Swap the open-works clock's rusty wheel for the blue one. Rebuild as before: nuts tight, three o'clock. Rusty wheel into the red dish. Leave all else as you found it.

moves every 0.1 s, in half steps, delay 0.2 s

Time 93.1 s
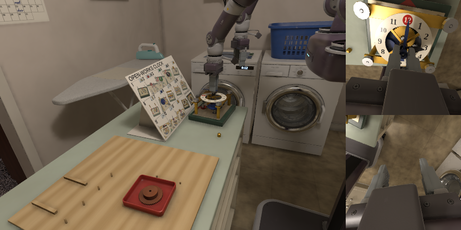C526 R582572530500600500484500599060e609457502 L541591484500600500555500584015e568487440

L501512496
L501512496
L501512496
hold
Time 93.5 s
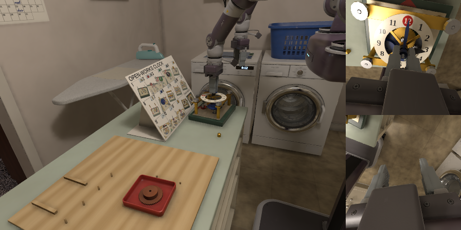C526 R582572530500600500484500599060e609457502 L541593484500600500555500584015e567489440

hold
L503502496500500500512
hold
L501500496
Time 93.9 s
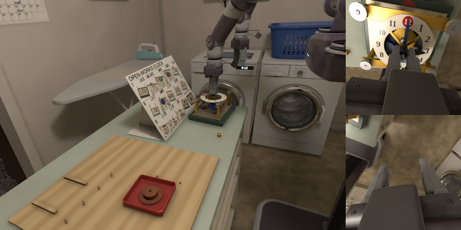C526 R582572530500600500484500599060e609457502 L541594484500600500555500584027e567489440

hold
hold
hold
L500472498
L502450492
